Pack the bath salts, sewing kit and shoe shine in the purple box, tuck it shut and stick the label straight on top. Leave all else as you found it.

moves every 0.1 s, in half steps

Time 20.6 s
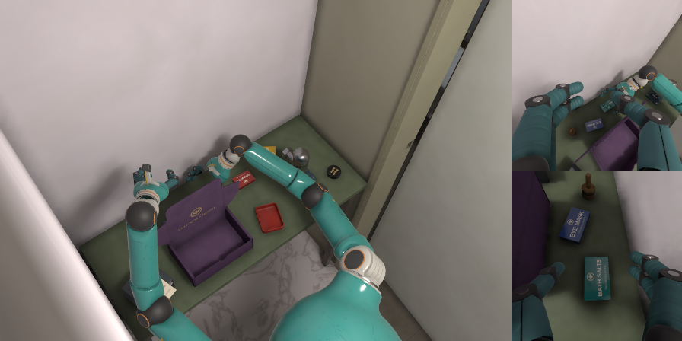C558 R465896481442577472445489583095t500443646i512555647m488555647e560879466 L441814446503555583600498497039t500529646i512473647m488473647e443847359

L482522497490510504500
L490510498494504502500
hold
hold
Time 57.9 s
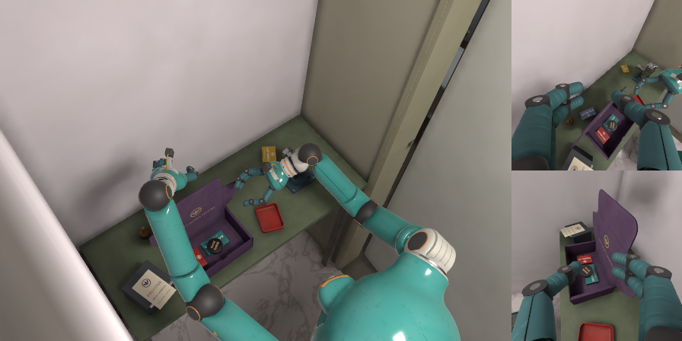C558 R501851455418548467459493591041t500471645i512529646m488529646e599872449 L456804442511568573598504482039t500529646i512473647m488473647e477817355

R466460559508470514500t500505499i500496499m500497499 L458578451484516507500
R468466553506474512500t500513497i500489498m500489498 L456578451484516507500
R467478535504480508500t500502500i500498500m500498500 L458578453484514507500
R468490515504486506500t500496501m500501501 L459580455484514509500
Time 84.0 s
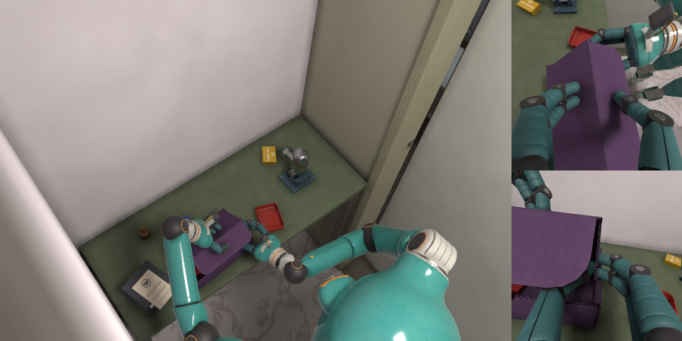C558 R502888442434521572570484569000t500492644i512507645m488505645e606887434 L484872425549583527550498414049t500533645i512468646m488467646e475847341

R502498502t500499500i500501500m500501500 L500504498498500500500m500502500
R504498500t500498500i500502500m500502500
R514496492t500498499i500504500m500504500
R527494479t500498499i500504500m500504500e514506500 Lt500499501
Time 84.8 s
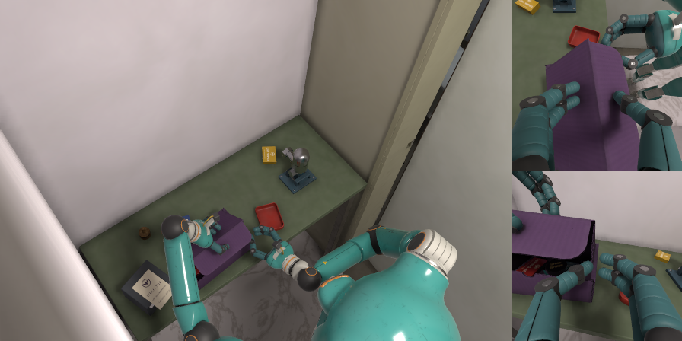C558 R512885435433523571570484570007t500486644i512512646m488510645e611889433 L484872425549583526550498414049t500534646i512468646m488467647e475848341

R521484527484488493500t500499501 Lm500503500
R513480544478484491500t500498501i500502501m500504502 Lt500499499
R502476550472484489500e522456559
R488474552470482485500i500501500e506448564 Lt500498499m500503500
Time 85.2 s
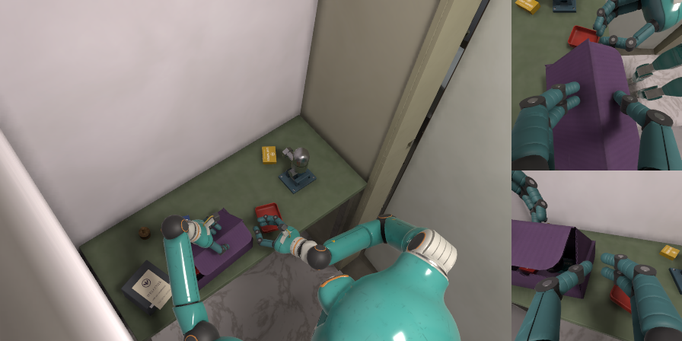C558 R515882441429536561562491578011t500485645i512514647m488514646e618883442 L484872425549583526550498414049t500534646i512468646m488467647e475847341

R472474553470482485500m500501500e490446558 Lm500504500
R460476551469484483500e474446551
R443476548467486483500e453444542
R431480544467488483500
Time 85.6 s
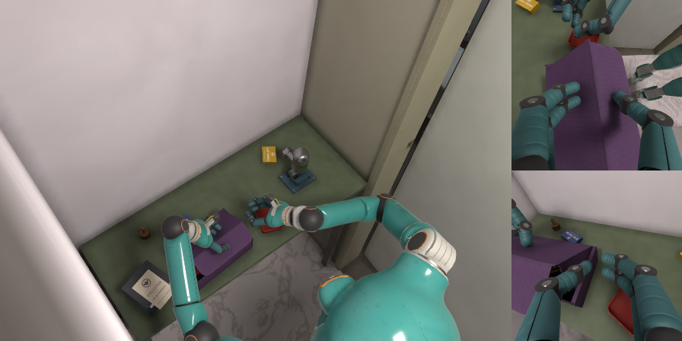C558 R506876454429558539551506586013t500485645i512515647m488515647e612871454 L484872425549583526550498414048t500533645i512468646m488469647e475847341

R421494537469488481500
R411506529469486479500
R400518517469488479500 Lm500502500
R398528507473490481500 Lm500502499
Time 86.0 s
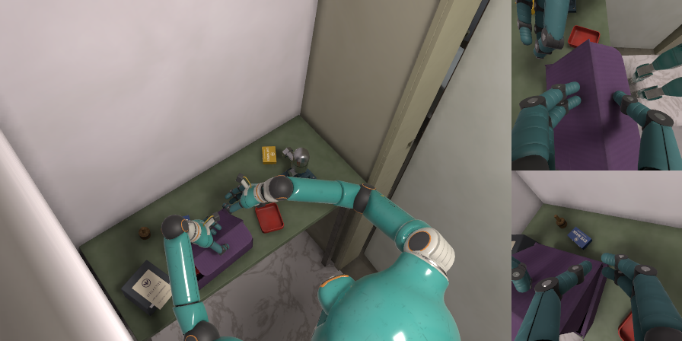C558 R487877460436575517545519587013t500485645i512515647m488515647e593861455 L484872425549583526550498414048t500533645i512468646m488469647e475847341

R402534495477490481500
R408536487481490483500 Lm500501499
R417542479485492484500
R429548474488494486500
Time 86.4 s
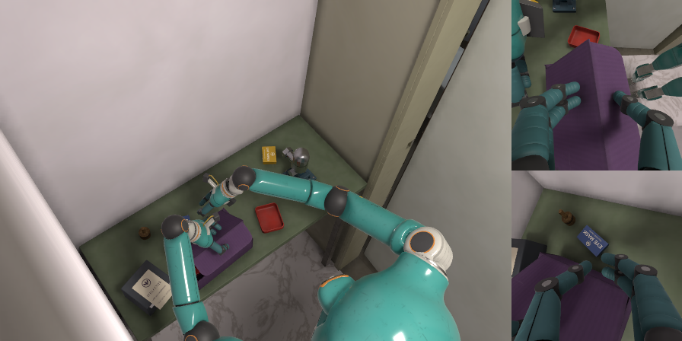C558 R467885457446584499542528586013t500485645i512515646m488515647e570851446 L484872425549583526550498414048t500533645i512468646m488469646e475847341

R457548473492496490500 Lm500501500
R487544478498498494500
R505536482500500498500
R512524486
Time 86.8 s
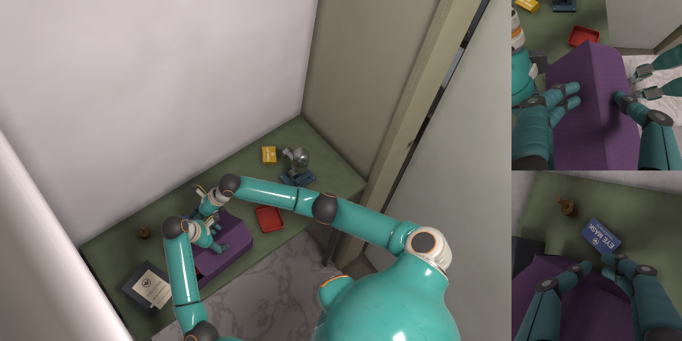C558 R462894452450587494542530586013t500485645i512515646m488515647e564849439 L484872425549583526550498414047t500533645i512468646m488469646e475847341

R508510490 Lt500499500
R504504496
hold
Lm500500501
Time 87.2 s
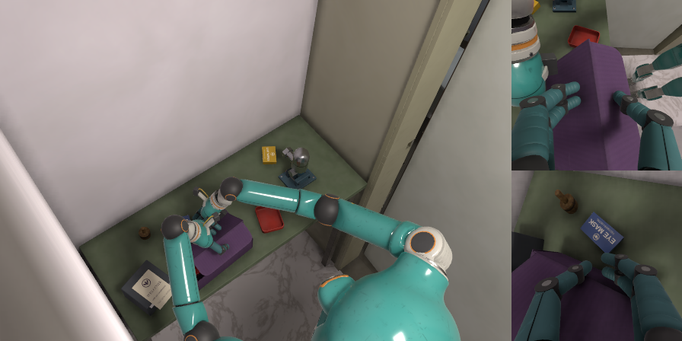C558 R463895451450586495542529586013t500485645i512515646m488515647e565851439 L484872425549583526550498414047t500533645i512468646m488469646e475847341

hold
L498506498502498502500
L496512496504496504500
L492516494506496506500
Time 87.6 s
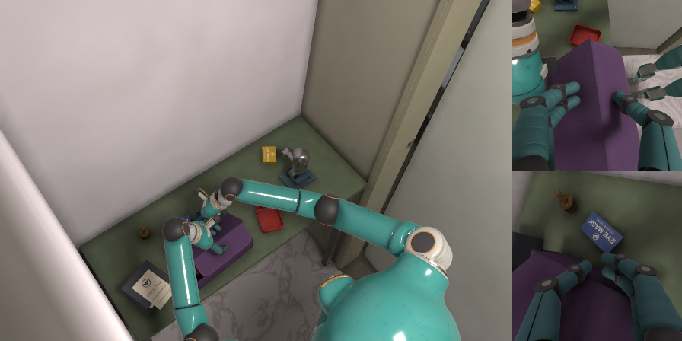C558 R464895451450586495542529586013t500485645i512515646m488515647e565851439 L484873425547583528551500414048t500533645i512468646m488468647e475849340

L490518496508496506500
L492516498508498506500m500501499
L494512502506498508500
L494510504506498508500
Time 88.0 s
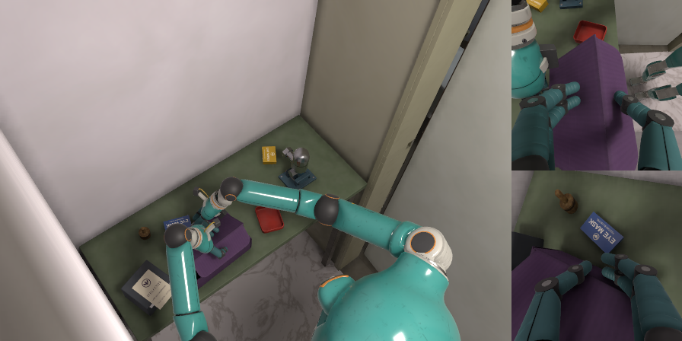C558 R463895451450586495542529586013t500485645i512515646m488515647e565851439 L482875424542584534553508416049t500534646i512468646m488468646e474852336

Rt500499500 L494510504508500508500
L494512504508500508500t500497500
L494512504508500508500
Rt500499501 L494510502508500508500m500499500
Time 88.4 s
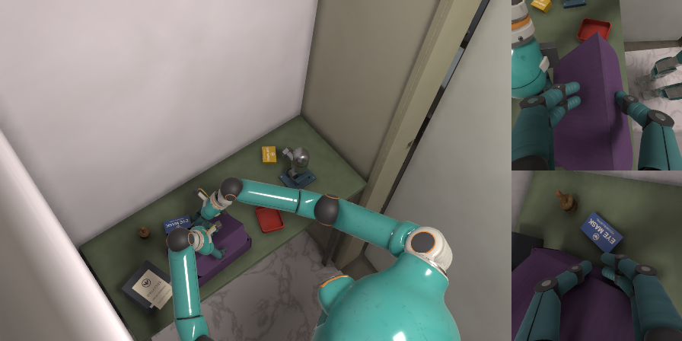C558 R463895451450586495542529586013t500484645i512515646m488515647e565851439 L481877425538584539552515416049t500535646i512468646m488469646e474854334

L494510502508500508500t500496500
L496514502508500508500
L496516502508500508500
L496518502510500508500t500495499
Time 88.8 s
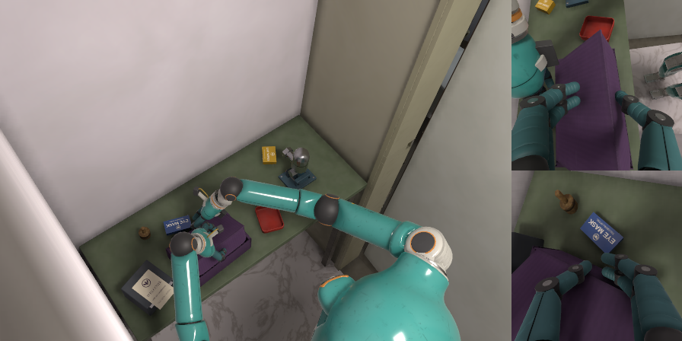C558 R463895451450586495542529586013t500484646i512515646m488515647e565851439 L481879425534583544551522417050t500535646i512468646m488468646e475856331

L498524500508500508500t500494499
L500526498506498506500
L500530496t500494499
L500526498500500498500t500494499
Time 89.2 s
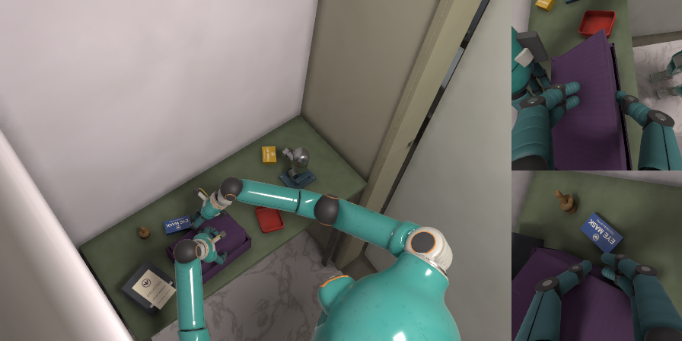C558 R463895451450586495542529586013t500484646i512515646m488515647e565851439 L482884424532582547551527418051t500535646i512468646m488466646e476860327

L500524498494500496500t500495499i500501500m500502500
Rt500498500 L500522498492500494500t500492499i500504500m500506500
L500520498492500494500
L498514500494500494500m500507500
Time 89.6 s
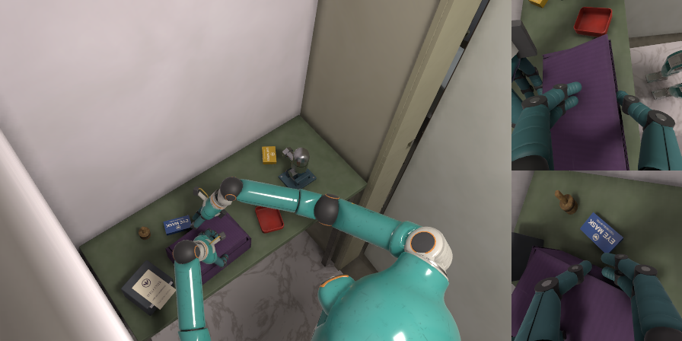C558 R463895451450586495542529586014t500484645i512515646m488515647e565851439 L482887424534583544551522417051t500536646i512471646m488465646e476861328

L498510500t500490498i500503499m500508500
hold
Lt500488498i500503500m500509500
Li500502500m500510500
L500508500494498496500t500492498i500499500m500507500
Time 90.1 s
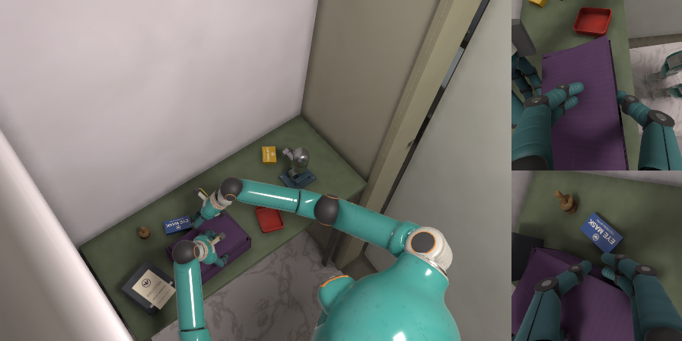C558 R463895451450586495542529586014t500484645i512515646m488515647e565851439 L482887424535583544552522417049t500536646i512474646m488465646e476861328

L504508496492496494500t500502500i500489501m500498501
L506510494488496492500t500512500i500480501m500490501
L506510494486498488500t500515500i500480501m500489500
L504506494488498488500i500487500m500488500
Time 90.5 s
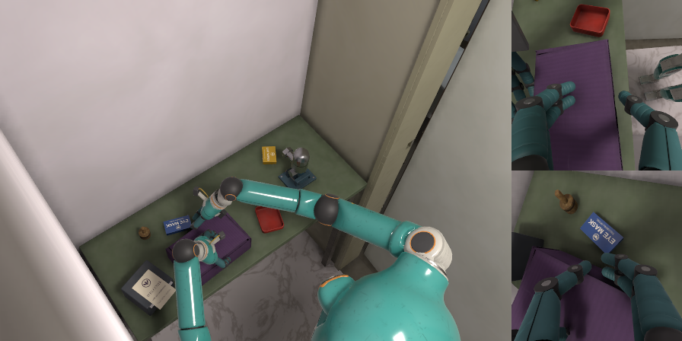C558 R463895451450586495542529586014t500484645i512515646m488515647e565851439 L484888423538584539554514417068t500544646i512458647m488458647e476861329

L504508494488498488500m500490500
L504510496488498490500t500501500m500492500
Rt500499500 L504510496490498490500m500494500
L504510496490498492500
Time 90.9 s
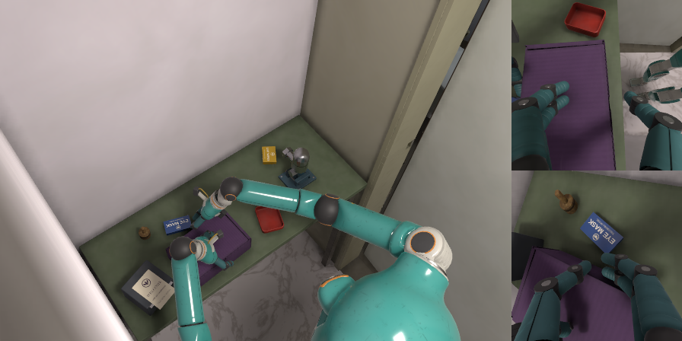C558 R463895451450586495542529586014t500484645i512515646m488515647e565851439 L485889421543584534556504418081t500549646i512452647m488450646e477860331

L504510496492498494500m500497500
L504512496494498496500m500499500
L502514496494498496500m500501500
L500516498
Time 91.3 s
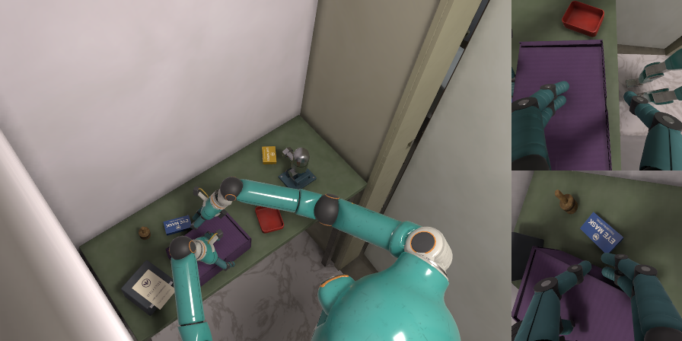C558 R463895451450586495542529586014t500484645i512515646m488515647e565851439 L485889421545584532557501418082t500549646i512452647m488446646e477860332

L500520498m500504501
L500520496494500496500m500505501
Rt500500501 Lm500505502
Lm500506502
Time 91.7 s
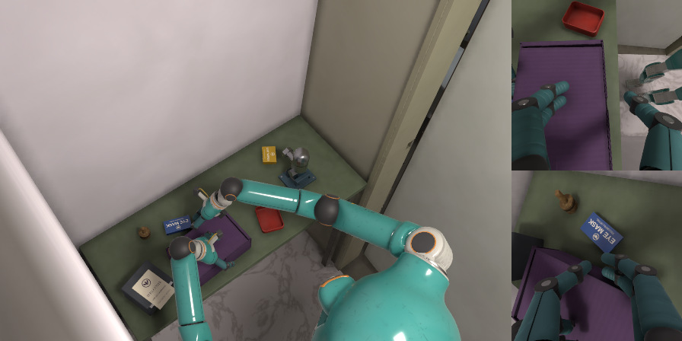C558 R463895451450586495542530586013t500484646i512515646m488515647e565851439 L485890421544583533557502418082t500549646i512452647m488447645e477860332

Lm500507502
Li500502500
R496492504t500499500 L502500496t500492500i500510500m500514502
R492476510 L502476496t500490500i500512500m500515501
R494458510498500500500 L502464498500498496500t500491500i500512500m500514501
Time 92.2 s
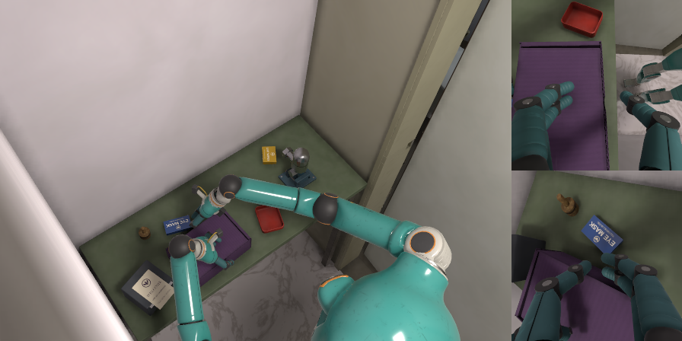C558 R462892452450587494542530586014t500484646i512515646m488515647e564850440 L485886420545584531558499418064t500542646i512461647m488459647e476859332

R504450504496500500500e503474516 L502466498510496500500t500494500i500512500m500512500
R518462497490502500500 L504488492518494503500t500490500i500512500m500512500
R530478495484504499500 L504502488524492505500t500489500i500511500m500512500
R542486491478504499500 L504510486530488507500t500488500i500505500m500511500
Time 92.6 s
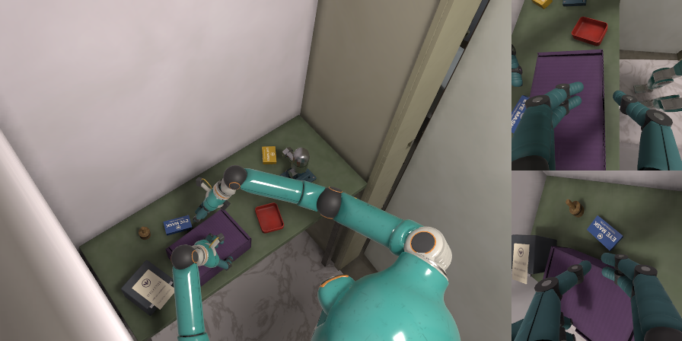C558 R467884451450586488544537582014t500483646i512515646m488515647e567848444 L486884419540579546562514423041t500531646i512474647m488471647e476863325

R552484488472506499500 L504516486532486509500t500494500i500504500m500506500
R558488488468506499500 L503518482532486511500i500501500m500501500
R558492488466506499500 L501518480530486513500t500492498i500508499m500506499
R552494488470506499500 L499518478529482517500t500497499i500502499m500502499
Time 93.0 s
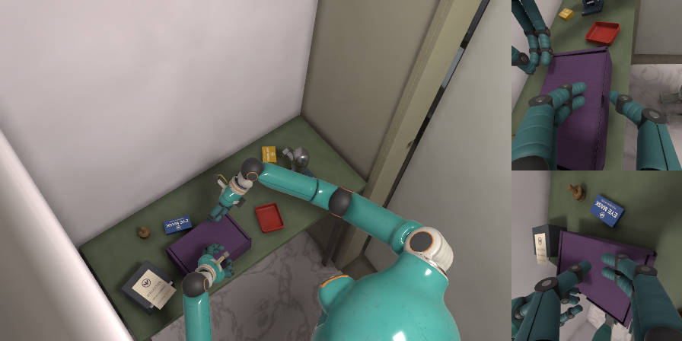C558 R478881448449582473547553570014t500483646i512515646m488515647e577855448 L486887416529570565567534434032t500525646i512477647m488475647e481874309

R544494489476504499500 L497516474527480519500t500499500i500501500m500502500
R534496493480502499500 L493512470523480519500i500498500
R526498495484502499500 L491510468519478521500
R514500496 L487510464515478526500
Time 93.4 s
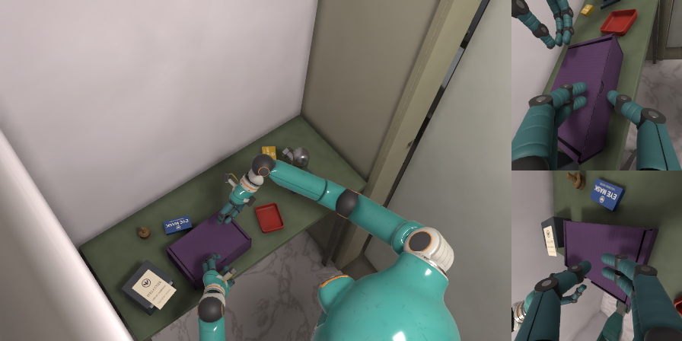C558 R486880446448577462549563560014t500483646i512515646m488515647e583860450 L484889409504559581568557455029t500524645i512478646m488477647e490882294

L483508463511478526500
R500502500 L475506457509476528500
L470508453505476528500
L466508449501476528500
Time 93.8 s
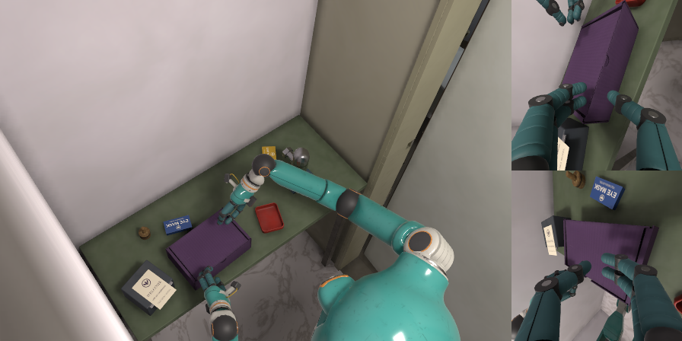C558 R487880446449577461549563560014t500483646i512515646m488515647e583861450 L477890399478552582561573470029t500524645i512478646m488477647e499887283

L462508447497478530500
L458508445493478530500
L456506445491476528500
L458504447489474524500
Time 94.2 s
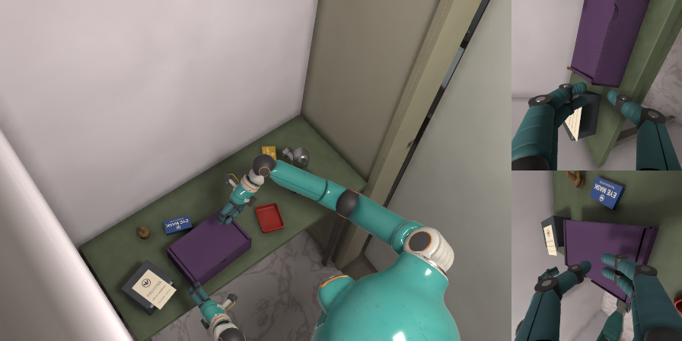C558 R486880446449577461549563560014t500483646i512515646m488515647e583861450 L467891387453549574549584475029t500524645i512478646m488477647e507889276

L460506451485474522500
L465506457485476521500
L467506463485476519500
L471506473488480514500
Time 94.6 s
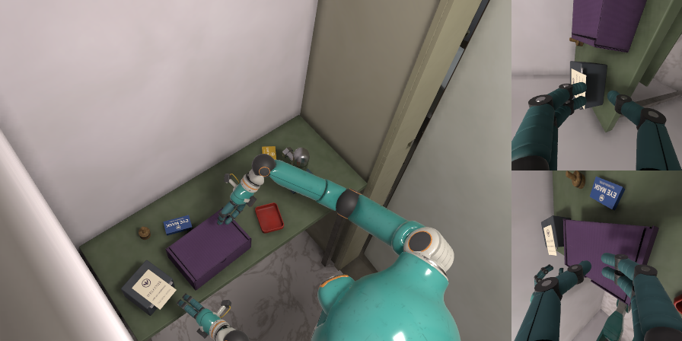C558 R486880446449577462549563560014t500483646i512515646m488515647e583861450 L460892379436548560541587474029t500524645i512478646m488477647e512891275

L475506483490486510500
L478508493492490506500
L480510501496494504500
L488508502
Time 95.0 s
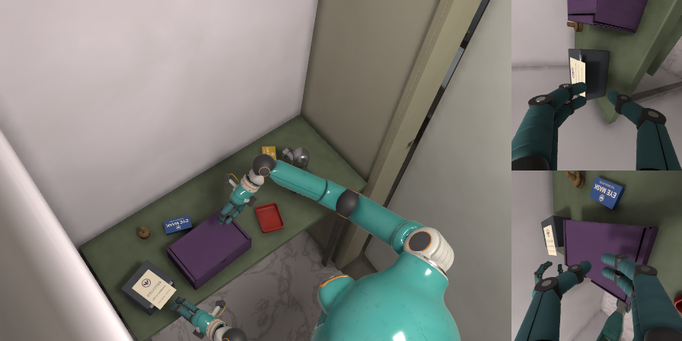C558 R486880446449577462549563560014t500483646i512515646m488515647e583861450 L455894376429547552538588473029t500524645i512478646m488477647e513892277

hold
hold
L482498515500498500500
L467496529e469494531
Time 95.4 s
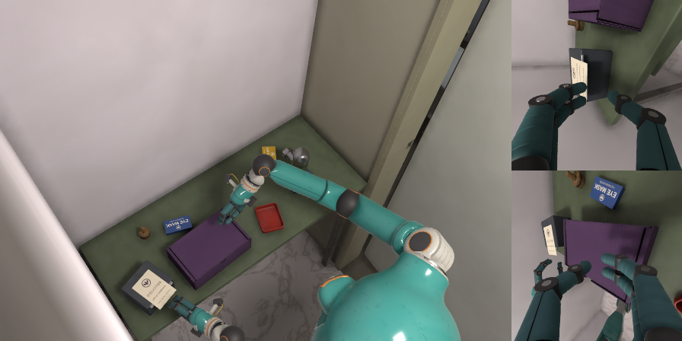C558 R487880446449577462549563560014t500483646i512515646m488515647e583861450 L452894379428547551538588473029t500524645i512478646m488477647e512892279

L463496531
L465498527
L471500521
L480498515
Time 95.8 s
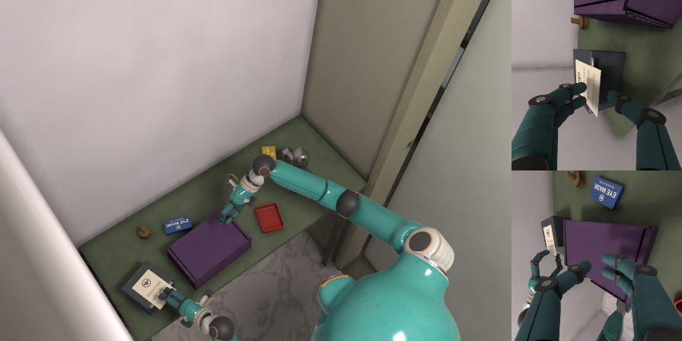C558 R486880446449577461550563560014t500483646i512515646m488515647e583860450 L445893384428547551538588473029t500524645i512478646m488477647e505891285

L490500508
hold
hold
L500500498
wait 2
Lt500495500i500504500m500505500
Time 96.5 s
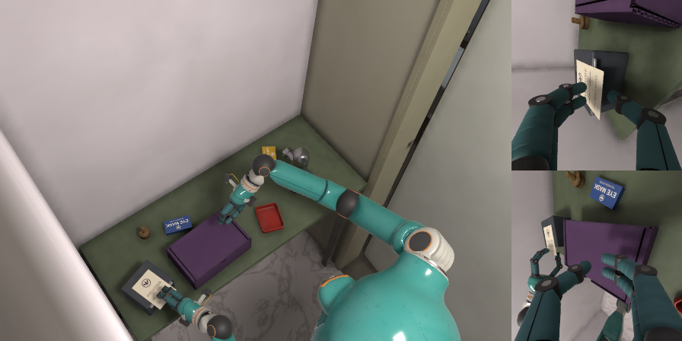C558 R486880446449577461549563560014t500483646i512515646m488515647e583860450 L444893384428547551538588473029t500524645i512478646m488477647e505891286

hold
Lt500495500i500504500m500505500
Lt500495500i500504500m500505500
Lt500495500i500504500m500505500
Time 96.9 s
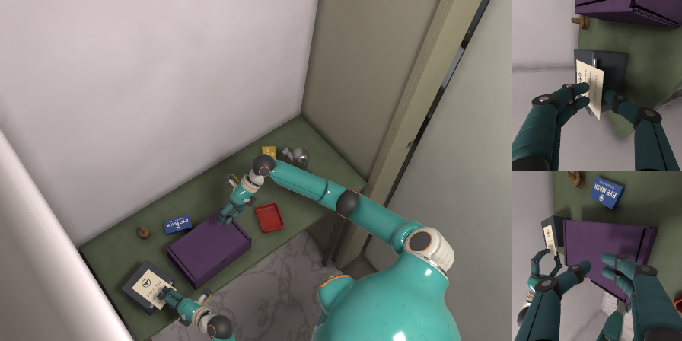C558 R486880446449577461549563560014t500483646i512515646m488515647e583860450 L444893384428547551538588473019t500519645i512482646m488483647e505891286

Lt500495500i500504500m500505500
Lt500495500i500504500m500505500
Lt500495500i500504500m500505500
Lt500495500i500504500m500505500
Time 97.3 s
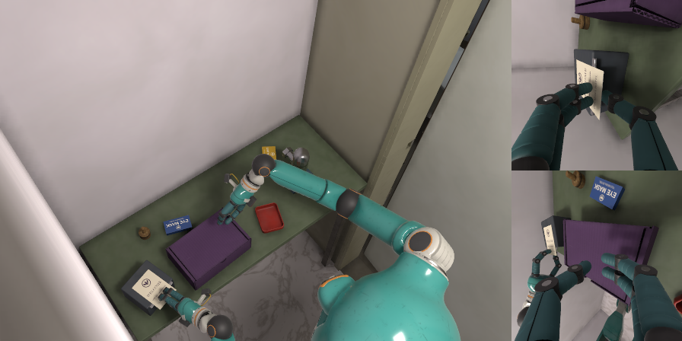C558 R486880446449577461549563560014t500483646i512515646m488515647e583860450 L444893384428547551538588473008t500512646i512486646m488488647e505891286

Lt500495500i500504500m500506500
Lt500495500i500504500m500506500
Lt500495500i500504500m500501499
Lt500500499i500504500m500500499
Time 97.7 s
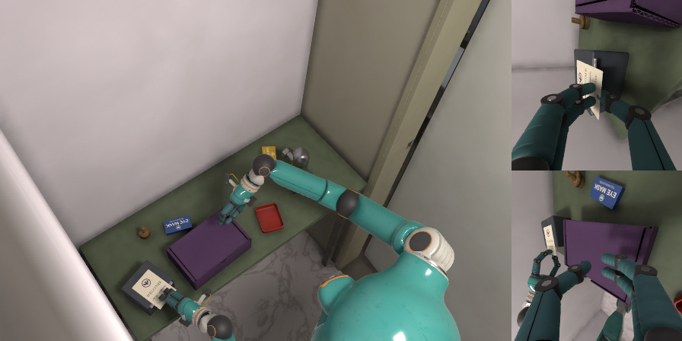C558 R487880446449577462549563560014t500483646i512515646m488515647e583860450 L444893384428547551538588473000t500508646i512491646m488492648e505891286

Lt500501499i500505500
Lt500493497i500503499m500507498
Lt500482491i500510495m500514494
Lt500473485i500516491m500520490
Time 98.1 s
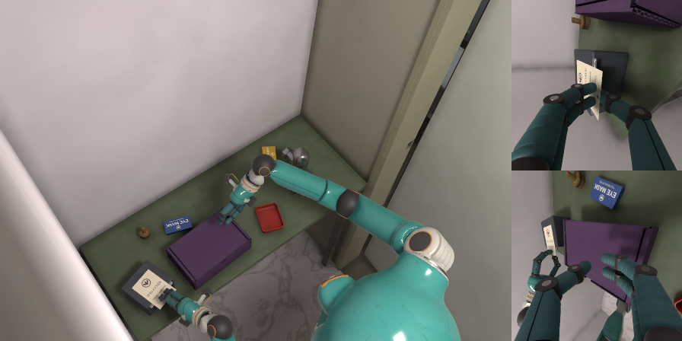C558 R486880446449577461550563560014t500483646i512515646m488515647e583860450 L444893384428547551538588473000t500509646i512492647m488492647e505891286

Lt500473483i500520489m500523488
L500498500t500475484
L502488500t500476485
L502472500
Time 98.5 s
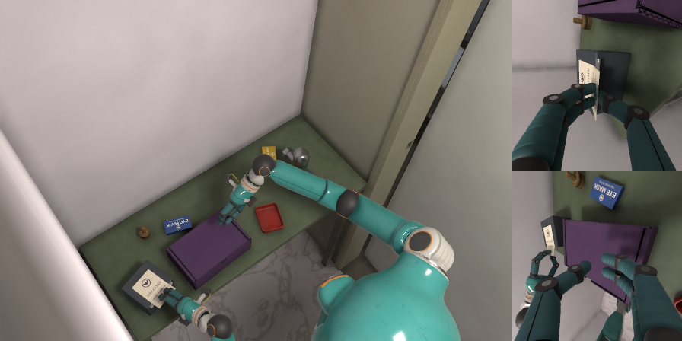C558 R486880446449577461550563560014t500483646i512515646m488515647e583860450 L444892385428547551538589473000t500505644i512493646m488493646e504890287

L502456500t500477486
L504438500i500520489
L502424502
L504426508500502500500
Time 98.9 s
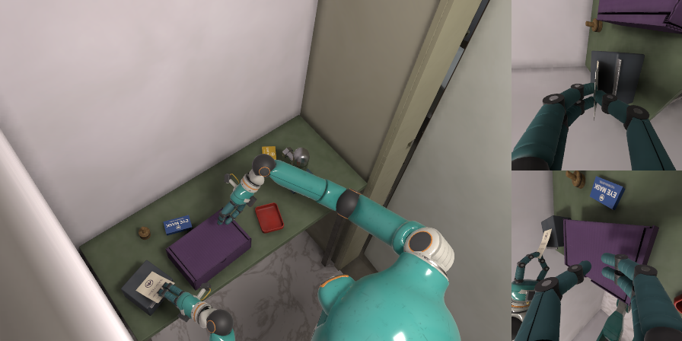C558 R487880446449577462549563560014t500483646i512515646m488515647e583860450 L444879385428547551538588473000t500504644i512492646m488493646e499888290

L513438520498504500500
L525456533498504500500e473486543
L540476549500508500500
L548490558500510500500
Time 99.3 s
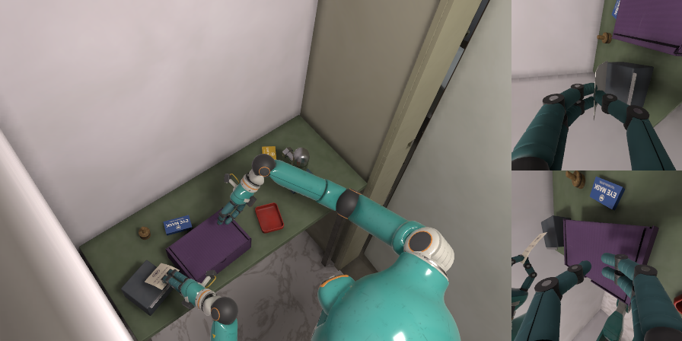C558 R486880446449577462549563560014t500483646i512515646m488515647e583860450 L450869392430547554537588471000t500504644i512492646m488493646e494885299

L552500564500510500500
L554502568500512500500
L554504568500512500500t500479487m500523488
L552502566500512500500
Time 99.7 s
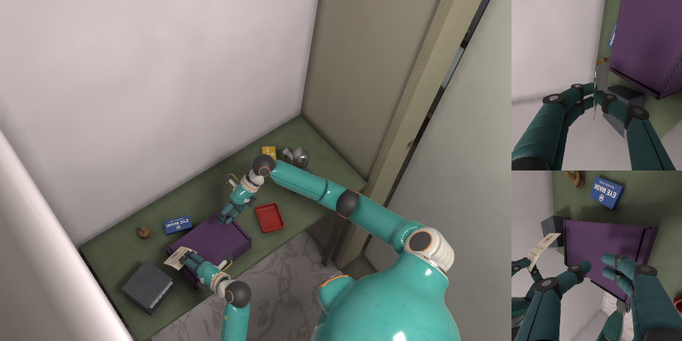C558 R486880446449577462550563560014t500483646i512515646m488515647e583860450 L461869406435547560534588468000t500504644i512492646m488493646e496886311

L550502562500512498500e508498548
L546502555502510498500e505496542
L538502547502508500500
L531500541500508500500
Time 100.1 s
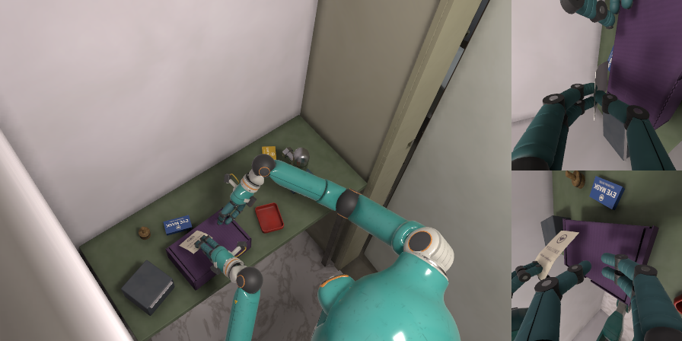C558 R486880446449577461550563560014t500483646i512515646m488515647e583861450 L471869419440547564532588466000t500504644i512493646m488493646e497886321

L527500535500506500500
L523506527500506500500
L517512519
L510516514500502500500
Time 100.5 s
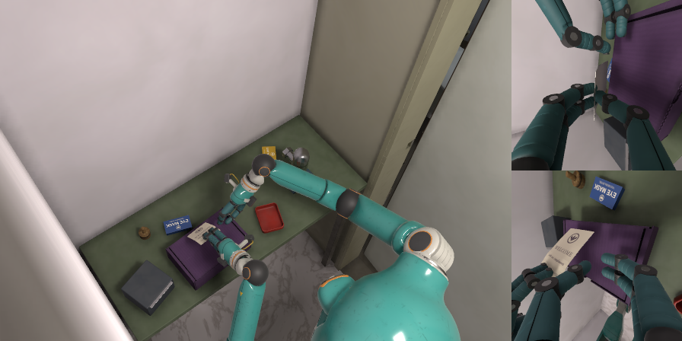C558 R486880446449577462549563560014t500483646i512515646m488515647e583861450 L476871425442547567531588465000t500504644i512492646m488493646e499886325

L506520506500502500500
L502516502
L500508500
Lt500479488i500521488m500523487
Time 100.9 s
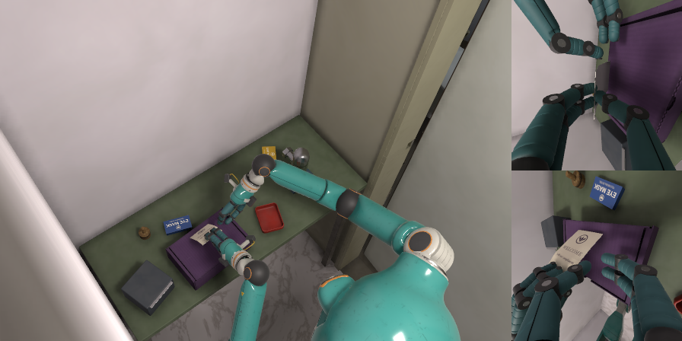C558 R486880446449577462550563560014t500483646i512515646m488515647e583861450 L477874426443547567530588464000t500504644i512492646m488493646e500887324

hold
hold
R498502496 L502514496
R494506494 L506528492
